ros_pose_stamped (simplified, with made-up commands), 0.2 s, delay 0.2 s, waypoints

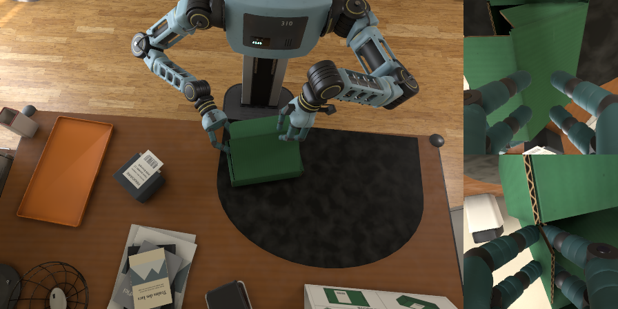R 481 -112 107, 80 56 -21, -53 83 16, 0, tips 19 -8 131, 19 7 131, -19 9 131, -19 -5 130. L 456 55 208, 16 -23 -96, 97 20 11, 16, tips 19 16 131, 19 -16 131, -19 -16 131, -19 16 131. Base. Camera 817 -61 980, -34 -5 -94, -9 100 -2
right_pose: {position: {x: 0.4810, y: -0.1123, z: 0.1075}, orientation: {x: -0.170, y: 0.757, z: 0.236, w: 0.584}}
right_gripper: {position: 0.0000}
right_thumb: {thumb_x: 0.0187, thumb_y: -0.0075, thumb_z: 0.1308}
right_index: {index_x: 0.0186, index_y: 0.0068, index_z: 0.1314}
right_middle: {middle_x: -0.0186, middle_y: 0.0091, middle_z: 0.1310}
right_ring: {ring_x: -0.0186, ring_y: -0.0054, ring_z: 0.1300}
left_pose: {position: {x: 0.4558, y: 0.0555, z: 0.2076}, orientation: {x: 0.631, y: 0.763, z: -0.039, w: 0.136}}
left_gripper: {position: 0.0156}
left_thumb: {thumb_x: 0.0188, thumb_y: 0.0159, thumb_z: 0.1313}
left_index: {index_x: 0.0186, index_y: -0.0160, index_z: 0.1312}
left_middle: {middle_x: -0.0186, middle_y: -0.0158, middle_z: 0.1308}
left_ring: {ring_x: -0.0186, ring_y: 0.0161, ring_z: 0.1312}
base: {forward: 0.0000, left: 0.0000, turn_left: 0.000}

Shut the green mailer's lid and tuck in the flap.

right_pose: {position: {x: 0.4815, y: -0.1125, z: 0.1070}, orientation: {x: -0.170, y: 0.758, z: 0.238, w: 0.584}}
right_gripper: {position: 0.0010}
right_thumb: {thumb_x: 0.0188, thumb_y: -0.0001, thumb_z: 0.1280}
right_index: {index_x: 0.0186, index_y: -0.0122, index_z: 0.1214}
right_middle: {middle_x: -0.0186, middle_y: -0.0108, middle_z: 0.1205}
right_ring: {ring_x: -0.0186, ring_y: 0.0016, ring_z: 0.1270}
left_pose: {position: {x: 0.4519, y: -0.0593, z: 0.1956}, orientation: {x: 0.705, y: 0.709, z: 0.011, w: 0.017}}
left_thumb: {thumb_x: 0.0188, thumb_y: 0.0161, thumb_z: 0.1313}
left_index: {index_x: 0.0186, index_y: -0.0157, index_z: 0.1315}
left_middle: {middle_x: -0.0186, middle_y: -0.0162, middle_z: 0.1309}
left_ring: {ring_x: -0.0186, ring_y: 0.0160, ring_z: 0.1314}
base: {forward: 0.0001, left: -0.0003, turn_left: 0.000}
